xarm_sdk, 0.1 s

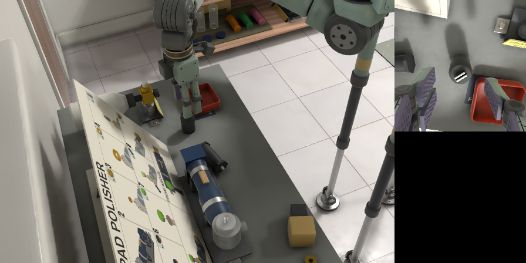R 656 90 102, 0 0 -100, 38 -92 0, 56. Camera 668 914 884, -3 -68 -74, -99 12 -7
arm.set_servo_cartesian([656.2, 90.1, 102.1, 179.9, 0.2, 22.5])
arm.set_gripper_position(400)

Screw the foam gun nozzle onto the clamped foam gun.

arm.set_servo_cartesian([656.2, 90.1, 93.1, 179.9, 0.2, 22.5])
arm.set_gripper_position(350)
